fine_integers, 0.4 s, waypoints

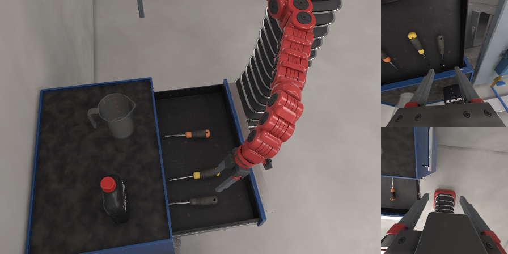R 592 53 353, 0 0 -100, 0 -100 0, 80. L 415 743 208, 47 5 -88, 8 99 10, 52. Camera 586 1093 1177, -10 -50 -86, -99 16 2
59205,5271,35288,31412,6,-28,8000,41513,74318,20818,1435,26534,1094,5200

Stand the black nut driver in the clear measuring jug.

59163,5232,27823,31408,-1,-17,8000,41508,74300,13310,1430,26538,1081,5200
